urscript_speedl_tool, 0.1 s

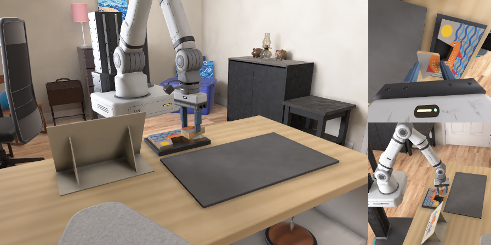R 15 317 875, 1 100 -1, -69 1 73, 53. Base. Camera 1179, -1 33 95, 100 3 0

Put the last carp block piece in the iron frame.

speedl(in_tool([0.056, 0.083, 0.035, 0.03, -0.01, 0.85]), a=5)
rq_move(142)
set_base([0.000, 0.000, 0.00])
